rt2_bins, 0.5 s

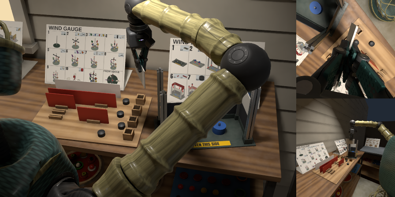R 655 -58 343, 0 1 -100, -68 73 1, 2. Base. Camera -322 -611 1040, 70 38 -61, 45 -89 -3

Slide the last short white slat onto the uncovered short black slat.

0 135 70 149 127 128 86 255 128 128 128
